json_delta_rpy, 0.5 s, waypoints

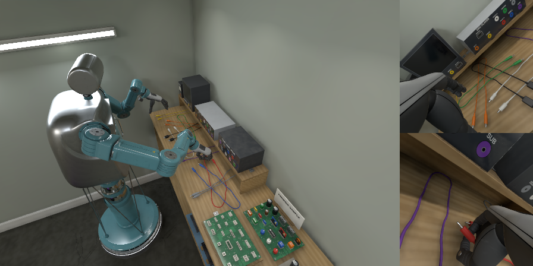R 567 -187 821, 1 3 -100, 84 -55 -1, 0, tips 19 40 105, 20 50 106, 7 43 64. L 415 240 986, 0 0 -100, -100 0 0, 96, tips 15 12 123, 21 -106 124, 4 -106 125. Base. Camera 220 -1002 1743, 29 73 -62, 92 -40 -4

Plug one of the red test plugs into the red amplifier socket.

{"right": {"position": {"x": -15.8, "y": -28.5, "z": 66.9}, "rotation": {"roll": 6.7, "pitch": 4.9, "yaw": -18.2}, "thumb": {"thumb_x": 2.9, "thumb_y": 20.0, "thumb_z": -13.5}, "index": {"index_x": 4.0, "index_y": -17.5, "index_z": -12.5}, "middle": {"middle_x": 0.0, "middle_y": 1.0, "middle_z": -1.1}}, "left": {"position": {"x": 0.1, "y": 0.0, "z": 0.3}}}
